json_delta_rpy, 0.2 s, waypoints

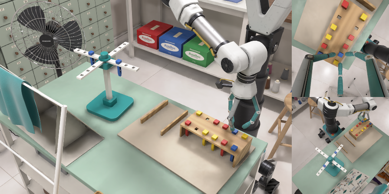R 431 180 118, 0 0 -100, -100 -9 0, 39, tips 0 -25 199, 23 13 200, -23 13 200. Base. Camera 1234 598 907, -52 -60 -61, -74 67 -2

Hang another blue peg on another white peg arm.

{"arm": {"position": {"x": 0.5, "y": -0.1, "z": -17.8}, "grip": 0.17, "thumb": {"thumb_x": 0.0, "thumb_y": 4.0, "thumb_z": 1.0}, "index": {"index_x": -5.0, "index_y": -2.0, "index_z": 0.0}, "middle": {"middle_x": 5.0, "middle_y": -3.0, "middle_z": 0.0}}, "base": {"forward": 0.1, "left": 0.0, "turn_left": 0.0}}
